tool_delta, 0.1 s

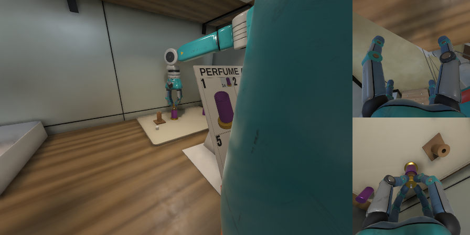R -11 171 592, 0 100 0, -57 0 83, 18, tips 0 -15 123, 15 0 123, 0 16 123, -16 0 123. L -276 95 -52, 0 100 0, 51 0 86, 126, tips 0 73 123, 73 0 123, 0 -73 123, -73 0 123. Base. Head -60 23. Camera 260, 0 39 92, 100 0 0

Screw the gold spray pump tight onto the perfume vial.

R500499502500500504484t500525483i467500474m500466474r532500475 L500500500 B500500500 E500500
